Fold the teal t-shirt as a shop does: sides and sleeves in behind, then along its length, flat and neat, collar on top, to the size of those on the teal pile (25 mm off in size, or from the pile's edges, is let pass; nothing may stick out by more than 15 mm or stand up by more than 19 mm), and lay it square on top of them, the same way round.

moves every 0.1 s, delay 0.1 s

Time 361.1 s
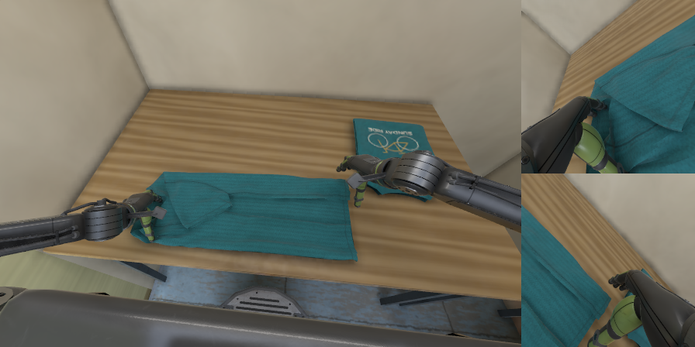C555 R563631330500600500485500599096t515488623i521606624m504606626r487607622l472604602e626572258 L419656319501600497514497401096t515519620i521393623m504383622r487393622l472396602e369566260 E506554

Lt500493503m500505502
L501500497i500503501m500507502
Lm500509502
L500501497t500498501m500509503
L500501497m500509502
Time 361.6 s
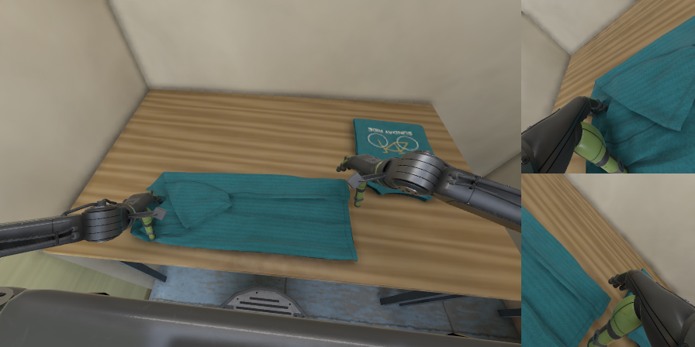C555 R563631330500600500485500599096t515488623i521606624m504606626r487607622l472604602e626572258 L419656319500600497514497401096t515513623i521395624m504389624r487393621l472396602e369566260 E506554

Lm500508502
L500501496i500499500m500508502
Lm500507502
hold
L501501496t500501500m500506501
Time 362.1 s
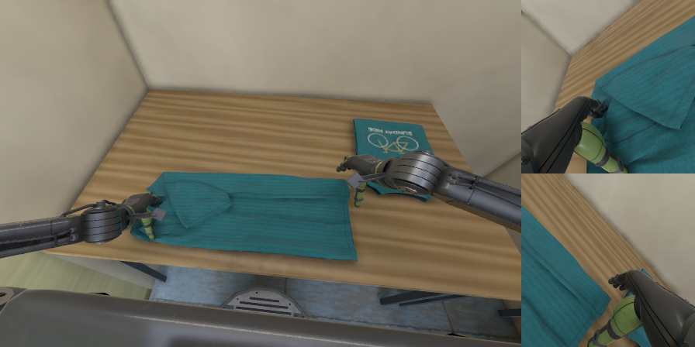C555 R563631330500600500485500599096t515488623i521606624m504606626r487607622l472604602e626572258 L419655319500600498514498401096t515512623i521394624m504394625r487393621l472396602e368565260 E506554

hold
hold
L500501496m500503501
hold
L501501496
